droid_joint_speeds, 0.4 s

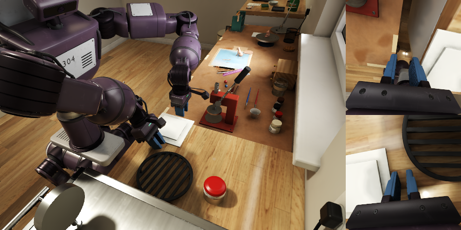R joints 118 45 -121 125 45 -60 124, 573 -83 21, 53 0 -85, 0 -100 0, 16. L joints 87 57 -80 113 -101 78 -104, 572 129 12, 1 1 -100, 0 -100 -1, 28. Torso joints 180. Camera 859 -494 585, -35 67 -66, 90 43 -5

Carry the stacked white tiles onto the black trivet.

[0.00, -0.03, 0.02, -0.02, 0.02, -0.01, 0.00, 0.83, 0.01, -0.04, 0.00, -0.02, 0.00, 0.01, 0.02, 0.70, 0.000]
